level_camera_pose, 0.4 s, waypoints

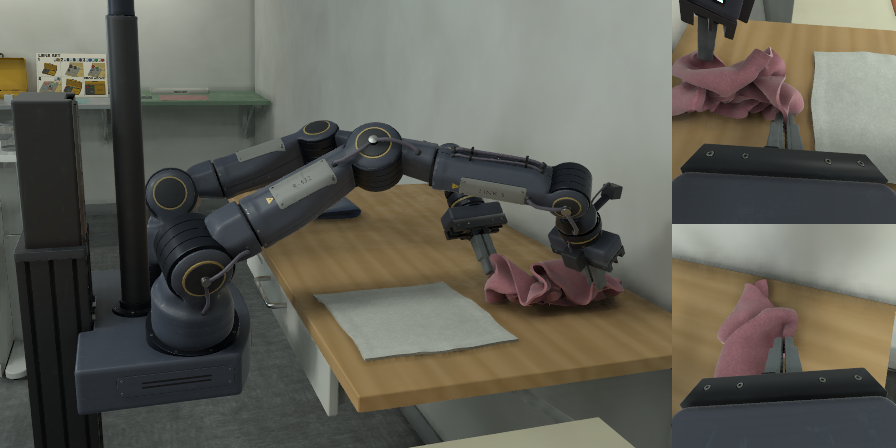R 472 424 1141, 45 81 38, 62 3 -79, 3. L 298 426 1204, 27 73 -63, -94 7 -34, 3. Base. Camera 1354, 1 28 96, 100 -3 0
R618606535545581538562503421003 L575607551527573437406507466003 B500500500

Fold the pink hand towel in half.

R616591534550578538559501419002 L576593558534576445407518467000
